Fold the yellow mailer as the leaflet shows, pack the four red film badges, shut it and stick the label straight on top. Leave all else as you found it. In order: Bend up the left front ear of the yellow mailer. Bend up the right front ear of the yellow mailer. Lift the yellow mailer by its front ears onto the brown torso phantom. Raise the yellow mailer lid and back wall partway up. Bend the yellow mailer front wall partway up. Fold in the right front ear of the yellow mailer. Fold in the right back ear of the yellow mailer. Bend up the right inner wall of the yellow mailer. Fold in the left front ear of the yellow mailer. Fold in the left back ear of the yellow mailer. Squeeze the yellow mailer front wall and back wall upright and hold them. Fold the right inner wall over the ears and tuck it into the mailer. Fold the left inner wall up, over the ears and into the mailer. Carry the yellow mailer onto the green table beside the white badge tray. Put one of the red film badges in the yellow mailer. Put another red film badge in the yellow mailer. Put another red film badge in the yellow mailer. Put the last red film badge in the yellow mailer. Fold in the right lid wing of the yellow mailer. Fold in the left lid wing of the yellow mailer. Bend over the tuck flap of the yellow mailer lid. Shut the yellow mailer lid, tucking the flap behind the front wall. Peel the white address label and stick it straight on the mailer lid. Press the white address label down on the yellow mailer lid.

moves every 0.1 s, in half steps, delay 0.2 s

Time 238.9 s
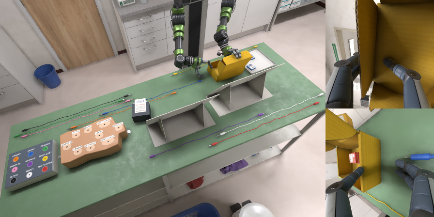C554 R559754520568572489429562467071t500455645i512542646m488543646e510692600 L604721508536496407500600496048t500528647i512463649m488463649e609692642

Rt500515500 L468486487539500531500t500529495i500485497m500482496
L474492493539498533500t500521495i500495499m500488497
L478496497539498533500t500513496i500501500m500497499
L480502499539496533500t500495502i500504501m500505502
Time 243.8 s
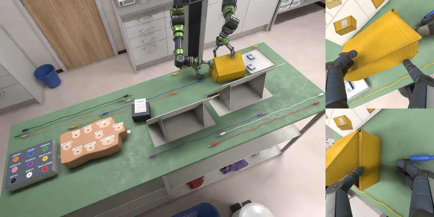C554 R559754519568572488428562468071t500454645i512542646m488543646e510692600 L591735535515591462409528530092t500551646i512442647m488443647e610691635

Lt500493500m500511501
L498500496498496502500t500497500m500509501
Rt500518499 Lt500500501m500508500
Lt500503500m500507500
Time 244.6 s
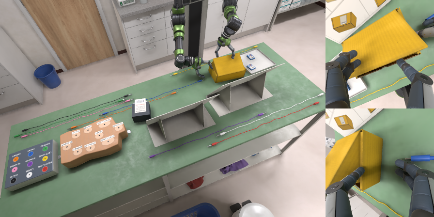C554 R559754519568572488429562468069t500456645i512542646m488543646e510692600 L592735535513592463407525527087t500550647i512442647m488449648e611691636

Lt500507500m500498500
Lt500506500m500497500
Lm500496500
Lt500503499m500495499
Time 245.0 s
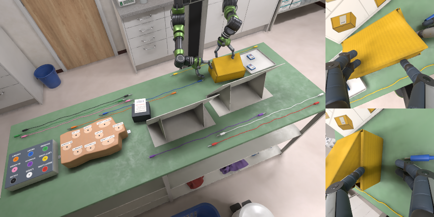C554 R559754519569572489429562468069t500457645i512542646m488543646e510692599 L592735535513592463407524527096t500558646i512442647m488448648e611691636

Rt500516499 Lm500496499
Lm500497499
L498500498
Lt500499500
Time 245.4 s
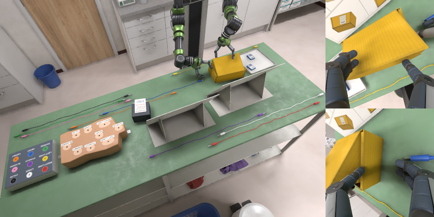C554 R559754519569572489429562467069t500457645i512542646m488543646e510692599 L592735535513592463407524527101t500561645i512442647m488443647e611691636

L500500496490498500500
Rt500516500 L502498494480496503500
L504498492472494505500t500499501
Rt500515500 L506498492468492505500t500498501
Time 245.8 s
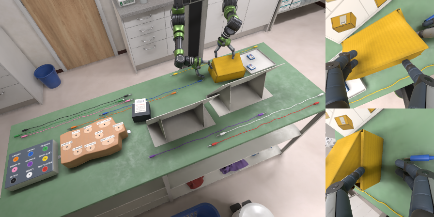C554 R559754519569572489429563467069t500457645i512542646m488543646e510692599 L592735535512591459406524526101t500561645i512442647m488442647e611691638

L504498492474492503500
hold
hold
L500500496496498498500t500497501
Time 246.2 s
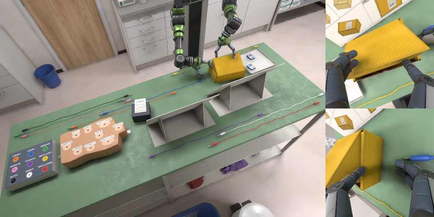C554 R559754519569572488429562467069t500457646i512542646m488543646e510692599 L593735534511585448405525519101t500561645i512442647m488442647e612692644

Rt500514499
hold
Rt500511499i500504500m500503500 L500506496494498498500t500497501
Rt500510499 L500514500486500496500
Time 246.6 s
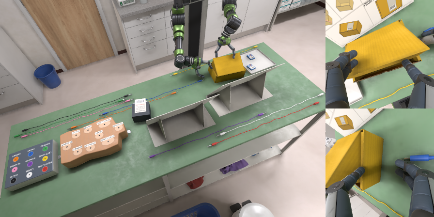C554 R559754519569572488429563467069t500457646i512542646m488543646e510692599 L592734534511584447405525519101t500560646i512442647m488442647e612692645

Rt500509500i500503500 L498524506484502494500
Rt500509500 L496528510t500497500
R500508510498504506500t500509500 L496528514502504496500
R500496514500516506500t500509500 L495526518522510497500t500497500
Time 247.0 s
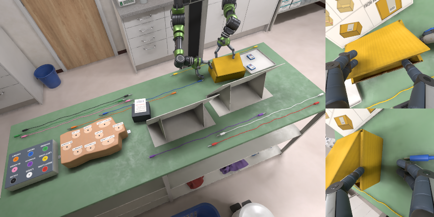C554 R559754519568572488429562468073t500455645i512546646m488546646e510692599 L592737535512580442406528519101t500560646i512442647m488442646e612692649

R496482516498526506500t500508500 L495528518534512497500
R492468510492522508500 L496534512534510501500
R482458501486514512500t500505500 L498544508530504501500m500502501
R470452491480504517500t500498500 L498548504522502503500t500501500
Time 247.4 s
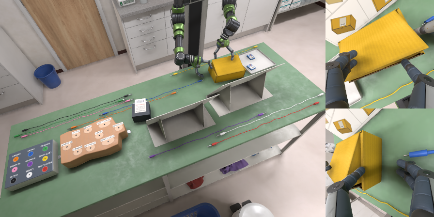C554 R558752521565574481424560475068t500461646i512546646m488546646e510693608 L591742537510588453407525527099t500557646i512442647m488440646e612692645

R464452487479500521500t500492500 L500546502516500504500t500502500m500503501
R462450489477500525500t500491500 L500532502
R466448497479500529500 L500508502504502502500
R468444505479502533500 L502486506m500505501
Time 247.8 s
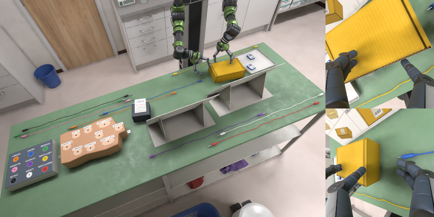C554 R553744518556577471418549470073t500456646i512546646m488546646e510692614 L591749538509592462407521530101t500559646i512442647m488440646e611692639

R474448509481504533500 L504458510502506500500
R482464509 L508420514500508498500
L508408516500508498500m500499500
L506432512500506498500
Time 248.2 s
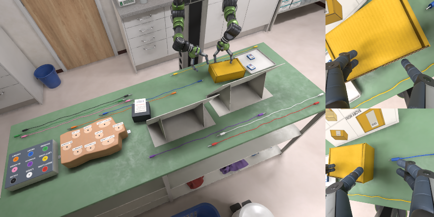C554 R548736519542582462410530467075t500453646i512546646m488546646e510692621 L592744539508593463408521533099t500559646i512442647m488444647e611692640

hold
L500488502
hold
hold
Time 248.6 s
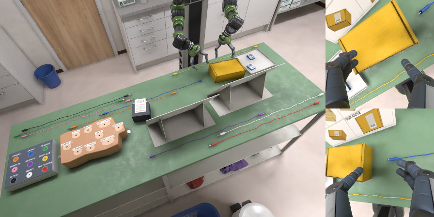C554 R547736519541583461410529468075t500453646i512546646m488546646e510692621 L592735540508593463409522535100t500559646i512442647m488442647e612692640

hold
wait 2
R502498504
L500500502
hold
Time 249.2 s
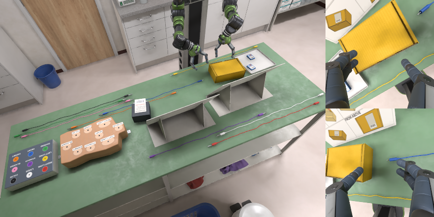C554 R547736519541583461410529467075t500453646i512546646m488546646e510692621 L592735540508593463409522536100t500559646i512442647m488442647e612692640

hold
R471498465484498512500t500502500i500497500m500497500
R438498428469498523500t500511500i500489500m500489500
R411496399459496531500t500512500i500488500m500488500
R399498393457494535500t500512500i500488500m500488500
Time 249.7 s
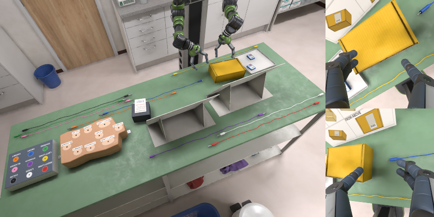C554 R545736516539582458409525466073t500454646i512545646m488544646e511692619 L592735540508593463409522536100t500559646i512442647m488442647e612692640

R393496395457492537500t500512500i500488500m500488500
R387496399457490541500t500512500i500488500m500488500
R381496405459488543500t500508498i500494499m500494499
R377496411461486545500t500503500i500498500m500498500
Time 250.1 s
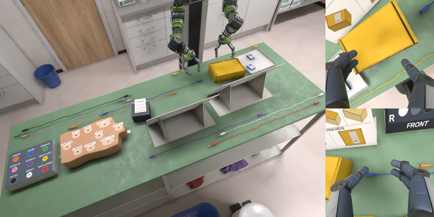C554 R528735498525576440409498459043t500470646i512530647m488530647e510692609 L592735540508593463409522536100t500559646i512442647m488442647e612692640

R374496418465484547500t500506498i500496499m500496499
R370496424467482549500t500515495i500489497m500489497
R366496430469478551500t500502500i500498500m500498500
R362496438472476553500t500506499i500494499m500494499
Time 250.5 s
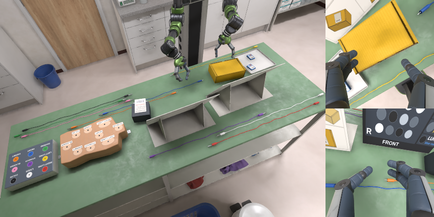C554 R508735482513565426417466456029t500478644i512524646m488524646e507692599 L592735540508593463409522536100t500559646i512442647m488442647e612692640

R358496446476472555500t500492503i500504502m500504502
R355496454480470557500
R351496464486468556500t500493502
R349494474490466556500
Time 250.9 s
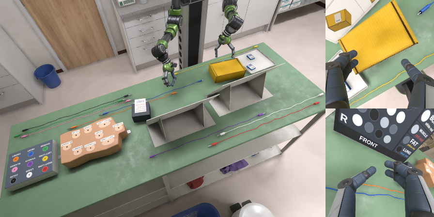C554 R484734471507555417438437453022t500481644i512520646m488520646e501689588 L592735540508593463409522536100t500559646i512442647m488442647e612692640

R346494486494464556500
R346494498498462558500
R346494512504460556500
R355492520507462552500
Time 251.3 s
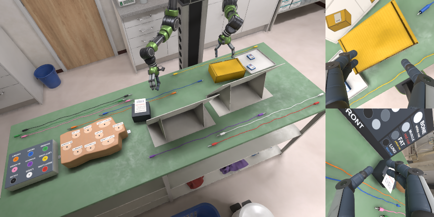C554 R462734467507552415467421449029t500476645i512522647m488522647e494686581 L592735540508593463409522536100t500559646i512442647m488442647e612692640

R397492521507472536500
R444494514
hold
hold
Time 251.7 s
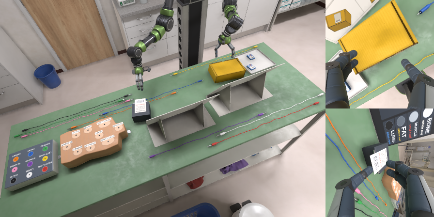C554 R437733469510556418504417444029t500476646i512522647m488522647e483681574 L592735540508593463409522536100t500559646i512442647m488442647e612692640

hold
hold
hold
R501532482
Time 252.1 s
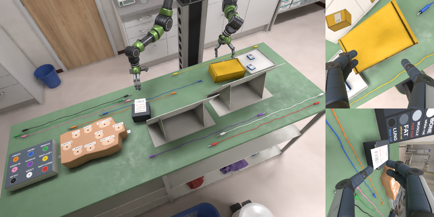C554 R436733469510557418506418443029t500476646i512522647m488522647e483681574 L592735540508593463409522536100t500559646i512442647m488442647e612692640

R503562462
R505574450
R505562448500500502500
R505544456
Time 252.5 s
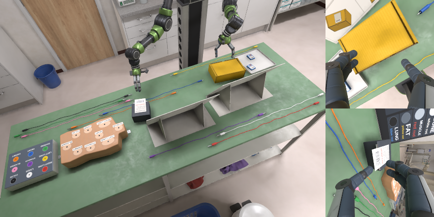C554 R436739465510557418506418443029t500476646i512522647m488522647e481677569 L592735540508593463409522536100t500559646i512442647m488442647e612692640

R507528462
R505514478
R504502490
hold
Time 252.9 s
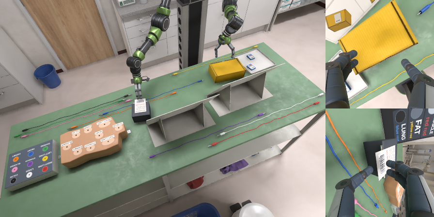C554 R437747457509557418507418443029t500476646i512522647m488522647e477671561 L592735540508593463409522536100t500559646i512442647m488442647e612692640

hold
hold
hold
hold
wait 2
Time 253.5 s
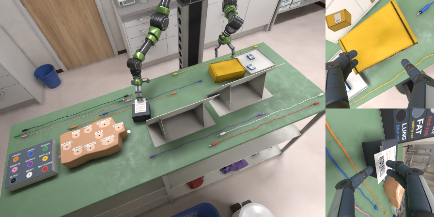C554 R437748456509557418507418443029t500476646i512522647m488522647e477670560 L592735540508593463409522536100t500559646i512442647m488442647e612692640

hold
Rt500505500i500495500m500495500
hold
Rt500505500i500495500m500495500
Rt500505500i500495500m500495500
R502496502t500505500i500495500m500495500
Rt500505500i500495500m500495500
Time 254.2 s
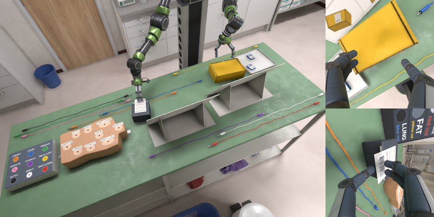C554 R437748456509557418507418443018t500482646i512517647m488517647e477670560 L592735540508593463409522536100t500559646i512442647m488442647e612692640

Rt500505500i500495500m500495500
Rt500505500i500495500m500495500
Rt500505500i500495500m500495500
Rt500505500i500495500m500495500
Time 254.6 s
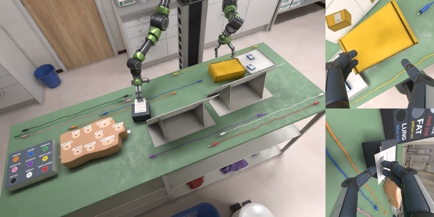C554 R437748456509557418507418443006t500488646i512511647m488511647e477670560 L592735540508593463409522536100t500559646i512442647m488442647e612692640

Rt500505500i500495500m500495500
Rt500503499i500497499m500497499
Rt500509495i500493496m500493496
Rt500514492i500489494m500489494
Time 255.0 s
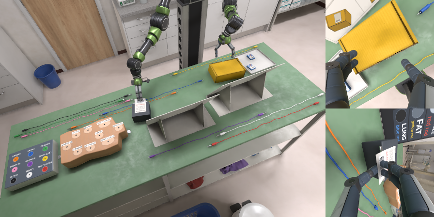C554 R437747456509557418507418443001t500491646i512509648m488509648e477670560 L592735540508593463409522536100t500559646i512442647m488442647e612692640

Rt500515492i500488494m500488494
hold
hold
R502494504t500512494
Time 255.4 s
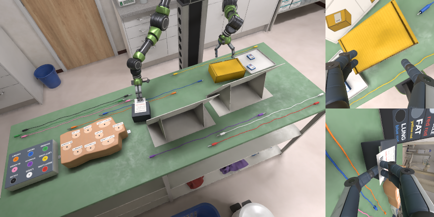C554 R437747456509557418507418444000t500493644i512508646m488508646e477670560 L592735540508593463409522536100t500559646i512442647m488442647e612692640

R502484506m500488495
R500472514
R499460524
R497442534i500488495
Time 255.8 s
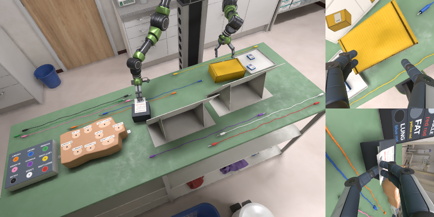C554 R437745456509557418507418443000t500494644i512507646m488507646e478671561 L592735540508593463409522536100t500559646i512442647m488442647e612692640

R497424538
R495408546
R496396556
R494384566
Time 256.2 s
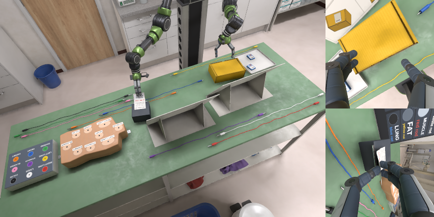C554 R436735462509557418507418443000t500495644i512507646m488506646e481677568 L592735540508593463409522536100t500559646i512442647m488442647e612692640

R494384572
R496412558
hold
hold
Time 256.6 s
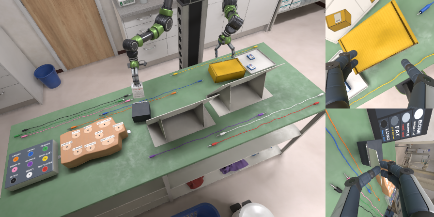C554 R435717472509557419507418443000t500495644i512507646m488506646e483682576 L592735540508593463409522536100t500559646i512442647m488442647e612692640

hold
hold
hold
R550498485502498500500 L510498498502494502500t500492500i500508500m500507500
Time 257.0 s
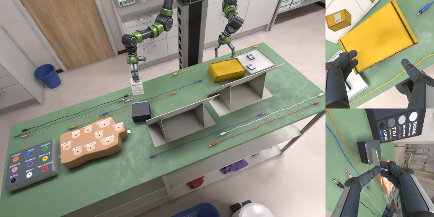C554 R435715474509557418507418443000t500495644i512507646m488506646e483682577 L592735540508593463409522536100t500559646i512442647m488442647e612692640

R599500467504498500500 L518496491502490504500t500488500i500511500m500511500
R641502456504498502500 L526494485502486504500t500488500i500511500m500511500
R653502456504500502500 L527494481502484504500t500489500i500511500m500511500
R657502463502498502500 L529494481504484504500t500488500i500511500m500511500
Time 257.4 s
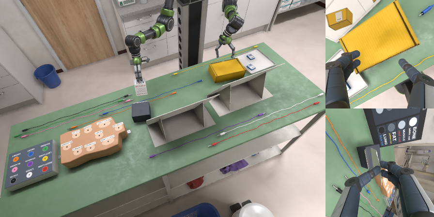C554 R447715469510559420507419442000t500495644i512507646m488506646e488683576 L594735539508593465407520532080t500549646i512451647m488451647e612691638

R659502471502498502500 L528494483504484506500t500488500i500511500m500511500
R660502481502498504500t500510496i500488494m500489495 L526492485502484506500t500488500i500512500m500512500
R662502489 L528492485502484506500t500488500i500512500m500512500
R662502497500498504500 L528492485502484504500t500489500i500512500m500512500
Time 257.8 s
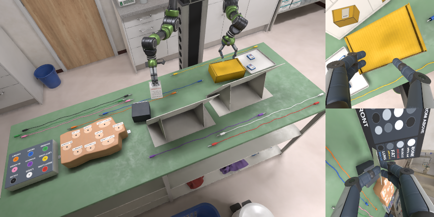C554 R473716463509560421509420440000t500494644i512507646m488506646e498685577 L599734535509594467404517523054t500535646i512464647m488464647e612691635

R662502505 L530494485502486504500t500494500i500506500m500506500
R663502515498498502500 L530494485502486506500t500496500i500506500m500506500
R661504523498496502500 L528494485502486506500t500494499i500504499m500504499
R659502533496496504500 L530494485502484506500t500499500i500503500m500503500
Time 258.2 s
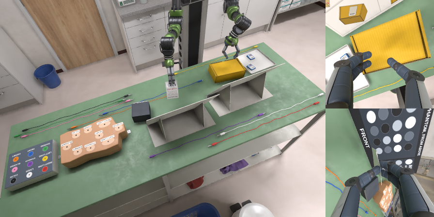C554 R500717463508561421511421440000t500494644i512507646m488506646e507688581 L603733533509595470402514515034t500525646i512474647m488474647e613690633

R657504542 L530494485504484504500
R656502552494498502500 L530494487504484504500
R654504560494498502500 L530494487502486506500
R648504570494496500500 L528494487502486506500
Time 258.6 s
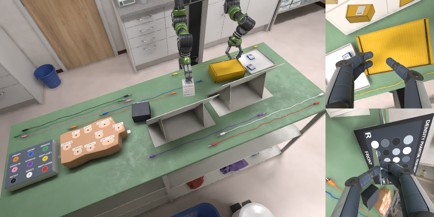C554 R526718469508559420513420442000t500494644i512507646m488506646e513689587 L608732530509596472401511507029t500524646i512477647m488477647e614690630

R644504576492496500500 L530494487502486506500
R639504586492496498500 L530494489502484506500
R635504592490496498500 L530494489502486504500
R627504600490494498500 L530494489502486504500
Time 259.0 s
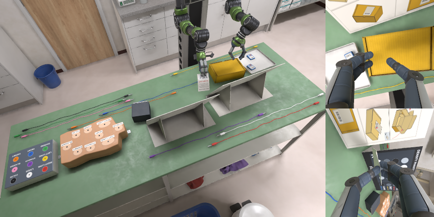C554 R550719481508556418515418445000t500494644i512507646m488506646e516691596 L613732527507596474400507499029t500524646i512477647m488477647e616689627

R621506609490494496500 L530492489502486506500
R613506615490494494500 L530492489502486506500
R608506623490494492500 L530494489502484506500
R598506629488494492500 L528494489502486506500
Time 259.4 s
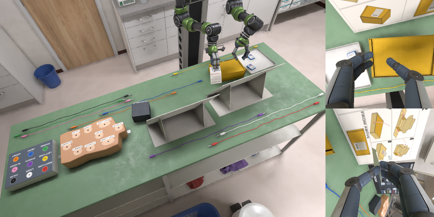C554 R571720498511551415515414451000t500494644i512507646m488506646e516692604 L618731525506597476401504490029t500524646i512477647m488477647e617688625

R590504635488494490500 L530494489502486506500
R580506640488492488500 L530492491502486506500
R568506636490492488500 L528494491502486504500
R545504599492494490500 L520496495
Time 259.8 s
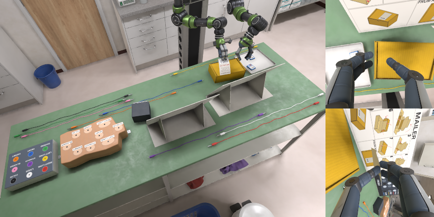C554 R587721520516544412512410457000t500494644i512507646m488506646e510692611 L623730523505597478402501482029t500524646i512477647m488477647e619687622

R522502555 L510498498502494502500
R507500520 L502498500
hold
hold
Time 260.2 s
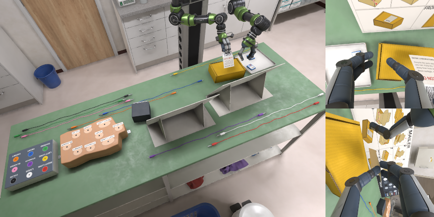C554 R593721532520540411509409461000t500494644i512507646m488506646e506692613 L626730523504598480402500478029t500524646i512477647m488477647e620687621

hold
hold
hold
R498500502 L496496502
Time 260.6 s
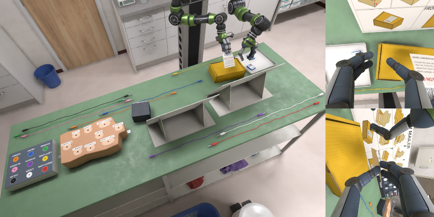C554 R593721532520541411509409461000t500494644i512507646m488506646e506692613 L626730523504598480403500478029t500524646i512477647m488477647e620687621

hold
hold
Rt500509496i500487494m500488494
R498498502
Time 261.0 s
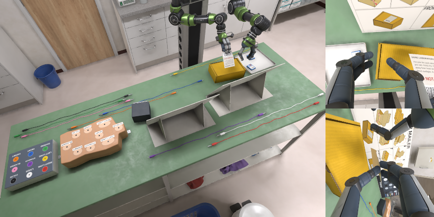C554 R593721532520541411509409460000t500494644i512507646m488506646e506692613 L625729523504598480403500478029t500524646i512477647m488477647e620687621

hold
hold
R498516498496500498500
R498532496492500498500
R498544494490500498500
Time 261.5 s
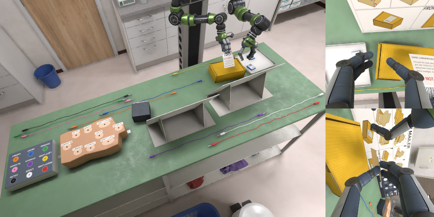C554 R593721532520540411509408461000t500494644i512506646m488506646e506692613 L625729523504598480403500478029t500524646i512477647m488477647e620687621

R498544496490500498500
R498542498492500498500
R498538502
R500534502
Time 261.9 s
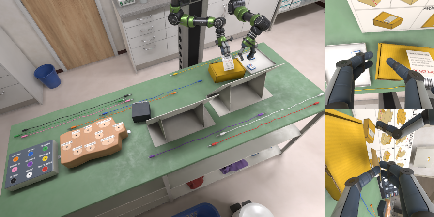C554 R593729531520535409508406466000t500494644i512506646m488506646e505692613 L625729523504598480403500478029t500524646i512477647m488477647e620687621

R500532504 L496500502
R498530506502500500500 L482504499502500500500
R496528510506500502500 L460512493506500500500
R496528514510500502500 L420526484514502502500
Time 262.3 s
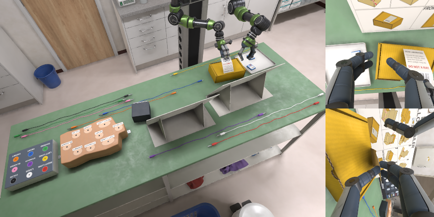C554 R593734531520534408508406467000t500494644i512506646m488506646e505692613 L625730523504598480403500478029t500524646i512477647m488477647e620687621

R496526516512500502500 L383540475520502503500
R496526516516500504500 L371546474524502505500
R494524514520500503500 L383546475522500505500
R496520512524500505500 L411544481518500505500
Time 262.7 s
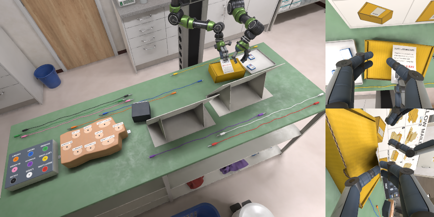C554 R592739533520540411509408461000t500494644i512506646m488506646e505692613 L609735519503599490402500479029t500524646i512477647m488477647e616685614

R498516510524500505500 L438542488514500504500
R500510508 L464538493
R500506506510500502500 L482536499504500498500
L494532502502500496500
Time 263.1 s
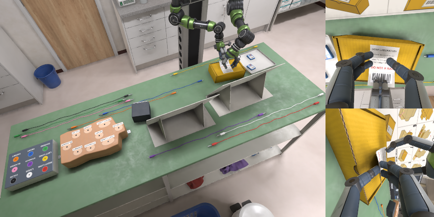C554 R592743535519552416511414450000t500494644i512506646m488506646e507692613 L597743516501600500402501479029t500524646i512477647m488477647e613681607

L498530502502500494500
R500498502 L500524504502500494500
hold
Lt500502501m500501500
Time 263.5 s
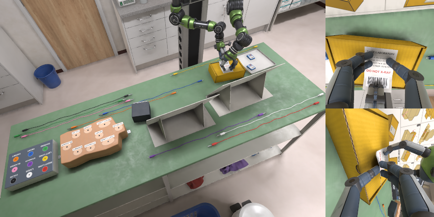C554 R592743535519553417511415448000t500494644i512506646m488506646e508692612 L595746516503600500402503479029t500523645i512477647m488476647e612680605

hold
hold
Rt500505498i500494497m500494497 Lt500503502
Rt500501500i500499500m500499500 Lt500504502
